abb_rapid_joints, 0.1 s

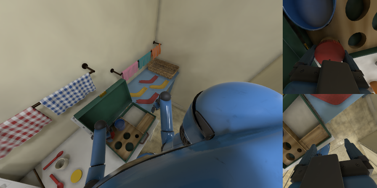R joints 29 -3 122 5 -110 -27, 392 -365 204, 17 0 -99, 0 -100 0, 94. L joints -20 3 92 0 -95 -74, 433 84 78, 0 0 -100, -100 8 0, 87. Torso joints 785. Base. Head -29 51. Camera 97 -37 925, 55 -31 -78, -49 -87 0
T_ROB_R: MoveAbsJ [28.6,-3.5,122.2,4.9,-109.8,-26.5], vmax, fine, tool0;
T_ROB_R: g_MoveTo 93.9;
T_ROB_L: MoveAbsJ [-20.3,3.2,92.2,0.2,-95.4,-74.2], vmax, fine, tool0;
T_ROB_L: g_MoveTo 86.6;
Set_torso [784.6];
Set_base [0.0,0.0,0.0];
Set_head [-29.4,50.9];

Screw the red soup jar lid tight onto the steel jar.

T_ROB_R: MoveAbsJ [28.6,-3.5,122.1,4.9,-109.7,-26.6], vmax, fine, tool0;
T_ROB_L: MoveAbsJ [-20.4,3.6,91.9,0.1,-96.0,-74.2], vmax, fine, tool0;
T_ROB_L: g_MoveTo 94.0;
Set_base [-0.1,0.0,0.0];
